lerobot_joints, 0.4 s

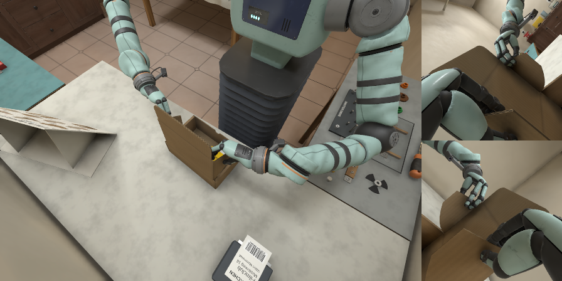R joints 62 70 -81 111 12 12 51, 461 -107 194, 27 51 -81, 28 77 58, 0, tips 13 37 101, 17 47 104, 4 48 104. L joints 28 39 -23 104 109 -57 -36, 469 84 192, 23 -53 -81, -21 79 -58, 26, tips 12 -6 104, 18 -44 106, 4 -45 105. Torso joints 306. Base. Camera 660 217 684, -39 -31 -87, -59 80 -2
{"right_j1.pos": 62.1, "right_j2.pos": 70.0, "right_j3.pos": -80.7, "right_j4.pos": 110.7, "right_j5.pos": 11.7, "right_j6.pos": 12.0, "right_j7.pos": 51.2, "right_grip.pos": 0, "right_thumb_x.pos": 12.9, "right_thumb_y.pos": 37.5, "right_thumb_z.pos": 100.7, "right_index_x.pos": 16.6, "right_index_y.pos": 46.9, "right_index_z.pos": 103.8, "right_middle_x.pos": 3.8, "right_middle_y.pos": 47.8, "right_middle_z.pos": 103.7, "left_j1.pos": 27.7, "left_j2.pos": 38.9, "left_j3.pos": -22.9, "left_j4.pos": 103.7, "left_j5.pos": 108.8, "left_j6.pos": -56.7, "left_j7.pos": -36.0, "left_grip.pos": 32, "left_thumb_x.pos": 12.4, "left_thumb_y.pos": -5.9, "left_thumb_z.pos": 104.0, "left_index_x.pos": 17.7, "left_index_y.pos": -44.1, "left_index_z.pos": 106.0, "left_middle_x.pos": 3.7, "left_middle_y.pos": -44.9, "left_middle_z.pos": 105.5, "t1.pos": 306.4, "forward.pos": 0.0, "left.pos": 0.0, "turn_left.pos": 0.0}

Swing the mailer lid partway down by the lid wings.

{"right_j1.pos": 61.9, "right_j2.pos": 69.4, "right_j3.pos": -80.7, "right_j4.pos": 110.1, "right_j5.pos": 11.6, "right_j6.pos": 12.3, "right_j7.pos": 50.9, "right_grip.pos": 0, "right_thumb_x.pos": 14.9, "right_thumb_y.pos": 57.5, "right_thumb_z.pos": 89.7, "right_index_x.pos": 16.8, "right_index_y.pos": 24.8, "right_index_z.pos": 91.7, "right_middle_x.pos": 3.7, "right_middle_y.pos": 39.7, "right_middle_z.pos": 98.6, "left_j1.pos": 27.8, "left_j2.pos": 38.8, "left_j3.pos": -22.9, "left_j4.pos": 103.5, "left_j5.pos": 108.9, "left_j6.pos": -56.8, "left_j7.pos": -36.2, "left_grip.pos": 11, "left_thumb_x.pos": 13.4, "left_thumb_y.pos": -19.3, "left_thumb_z.pos": 104.0, "left_index_x.pos": 17.8, "left_index_y.pos": -39.1, "left_index_z.pos": 104.1, "left_middle_x.pos": 3.7, "left_middle_y.pos": -43.0, "left_middle_z.pos": 104.3, "t1.pos": 306.2, "forward.pos": 0.0, "left.pos": 0.0, "turn_left.pos": 0.0}
